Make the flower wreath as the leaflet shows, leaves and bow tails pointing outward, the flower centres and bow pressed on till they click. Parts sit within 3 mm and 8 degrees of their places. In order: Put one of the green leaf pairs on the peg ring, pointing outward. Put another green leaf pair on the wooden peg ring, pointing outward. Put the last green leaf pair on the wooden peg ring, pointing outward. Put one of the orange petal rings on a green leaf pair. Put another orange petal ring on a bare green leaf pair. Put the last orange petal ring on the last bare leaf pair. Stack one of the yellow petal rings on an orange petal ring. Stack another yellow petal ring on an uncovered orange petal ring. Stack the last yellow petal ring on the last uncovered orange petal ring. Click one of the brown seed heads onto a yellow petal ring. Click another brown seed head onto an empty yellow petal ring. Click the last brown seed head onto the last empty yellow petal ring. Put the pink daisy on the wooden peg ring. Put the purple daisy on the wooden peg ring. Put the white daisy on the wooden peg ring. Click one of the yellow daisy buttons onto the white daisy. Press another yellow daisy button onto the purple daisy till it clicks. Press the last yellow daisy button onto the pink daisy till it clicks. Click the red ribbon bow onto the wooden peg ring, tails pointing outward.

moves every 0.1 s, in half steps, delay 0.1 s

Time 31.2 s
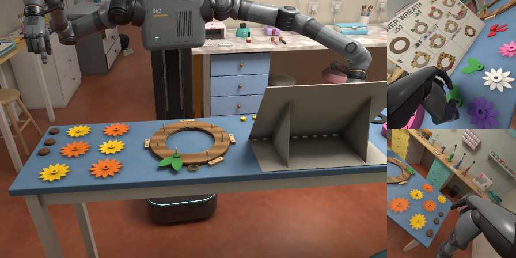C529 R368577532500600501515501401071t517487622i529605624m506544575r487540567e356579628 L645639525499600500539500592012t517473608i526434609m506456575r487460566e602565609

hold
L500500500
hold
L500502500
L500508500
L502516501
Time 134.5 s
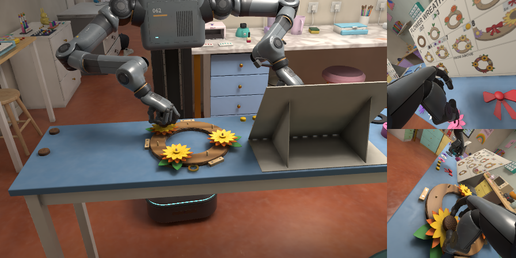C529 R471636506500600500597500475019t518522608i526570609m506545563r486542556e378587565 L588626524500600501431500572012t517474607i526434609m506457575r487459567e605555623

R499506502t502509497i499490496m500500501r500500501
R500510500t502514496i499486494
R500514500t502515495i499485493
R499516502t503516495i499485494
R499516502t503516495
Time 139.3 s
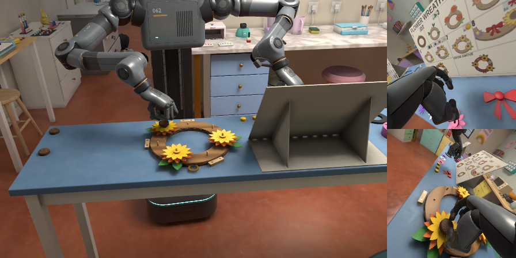C529 R472632506500600500597500475007t517528608i525560608m506544575r487540566e377586565 L588626524500600501431500572012t517474607i526434609m506457575r487459567e605555623

Rt500501499i500499499m500500499r500500499
Rt500501500i500501500m500500499r500500499
R500504500t500501500m500501500r500501500
R500510500m500500501r500500501
R500512500
R500510500
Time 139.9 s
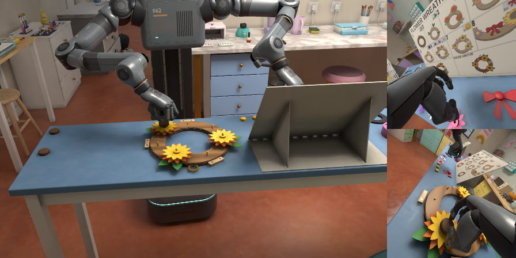C529 R472633506500600500597500475005t518531607i525561609m506544575r487540567e378587565 L588626524500600501431500572012t517474607i526434609m506457575r487459567e605555623

R500514500
R500518500
R500522500
R500524500t500503500i500497499m500500498r500500498
Rt500506499i499495498m500500497r500500497
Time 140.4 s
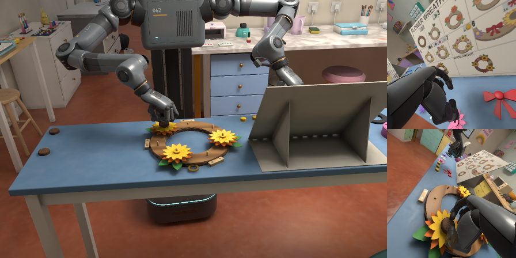C529 R472634506500600499597500475005t518531606i525561608m506544575r487540567e378587565 L588626524500600500431500572012t517474607i526434609m506457575r487459567e605555623

Rt501507499i500494498m500500497r500500497
Rm500500497r500500497
Rm500500497r500500497
Rm500500497r500500497
R496510502
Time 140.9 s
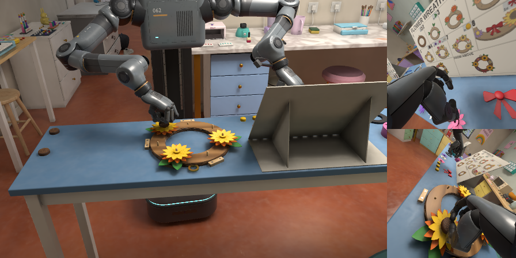C529 R472634506500600499597500475000t518536603i525557605m506544570r487540562e378587565 L588626524500600500431500572012t517474607i526434609m506457575r487459567e605555623

R492500501t500500503i500500502m500500497r500500497
R473484502t499498503i500501502m500500497
R451472506t499497502i500502502m500500497r500501498
R424476508t499495502i500504502m500500506r500499506
R406490509t499495502i500504502m500500506r500499506
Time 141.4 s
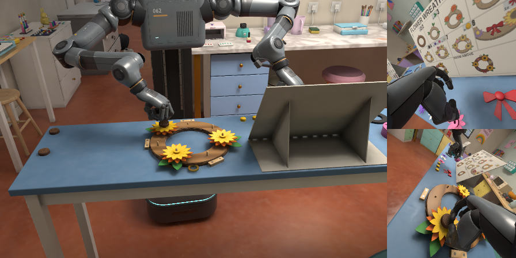C529 R466631507500600500597500475000t518536606i525557607m506544566r487541559e374584567 L588626523500600501431499572012t517474607i526434609m506457575r487459567e605555623

R398500509500496500500t500490502i501509501m500500506r500500506
R398504509502492501500t500487501i501513501m500500504r500501503
R398506509502484501500t500489499i501513500
R396506509502476501500t500492500r500500501
R396506509502472501500t500496500
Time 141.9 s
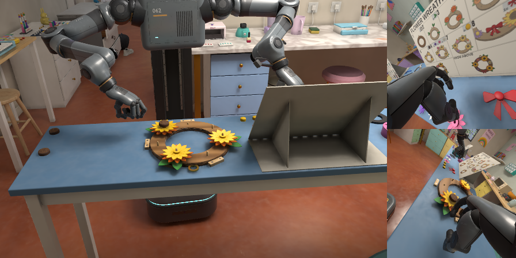C529 R436630510500600499599500484021t517521607i526573609m506544575r487540566e359571582 L588626524500600501431500572012t517474607i526434609m506457575r487459567e605555623

R397506508502472501500
R397506508502472501500
R398506509502472501500
R397508511502472501500
R396508509502472501500
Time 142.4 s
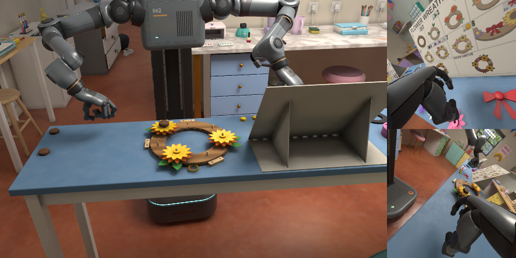C529 R408632512501600499599500511025t517518608i527575609m506544575r487540567e355567588 L588626524500600501431500572012t517474607i526434609m506457575r487459567e605555623

R396506509503476502500
R397508511503482502500e497488500
R397510511500490503500
R398510509500496503500
R410514507
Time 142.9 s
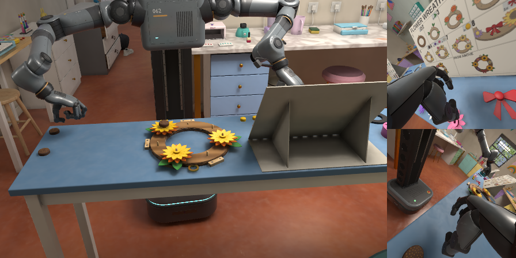C529 R383633514500600499596500527025t517518608i527575609m506544575r487540567e354564589 L588626524500600501431500572012t517474607i526434609m506457575r487459567e605555623

R427520508
R452522504
R476520502
R492512501
hold
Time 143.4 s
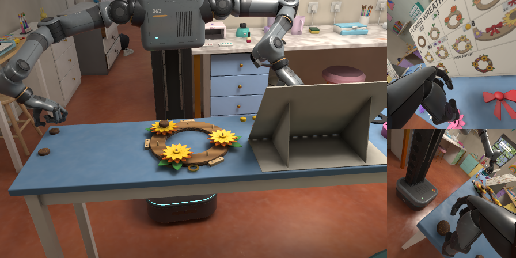C529 R366638516500600500596500527025t517518608i527575609m506544575r487540567e355567589 L588626524500600501431500572012t517474607i526434609m506457575r487459567e605555623

hold
R503506500
R506514499
R506522499
R504524501
